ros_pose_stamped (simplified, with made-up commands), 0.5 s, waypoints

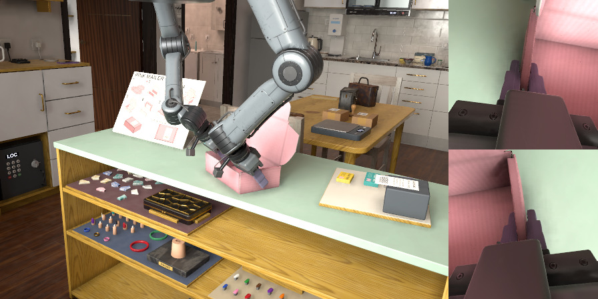R 268 -107 29, 63 -2 -78, 2 -100 4, 14. L 265 119 37, 64 4 -76, 1 -100 -4, 14. Base. Camera -425 -1088 509, 47 83 -30, 88 -48 4
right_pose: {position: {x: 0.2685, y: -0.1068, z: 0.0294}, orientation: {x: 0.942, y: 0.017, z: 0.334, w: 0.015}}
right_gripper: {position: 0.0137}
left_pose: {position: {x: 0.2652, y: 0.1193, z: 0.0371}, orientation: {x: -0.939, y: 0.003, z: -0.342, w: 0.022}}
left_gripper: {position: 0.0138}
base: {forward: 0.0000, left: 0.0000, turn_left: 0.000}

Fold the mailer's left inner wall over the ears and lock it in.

right_pose: {position: {x: 0.2694, y: -0.1090, z: 0.0223}, orientation: {x: 0.939, y: 0.021, z: 0.342, w: 0.027}}
right_gripper: {position: 0.0000}
left_pose: {position: {x: 0.2642, y: 0.1195, z: 0.0204}, orientation: {x: -0.939, y: 0.009, z: -0.341, w: 0.037}}
left_gripper: {position: 0.0037}
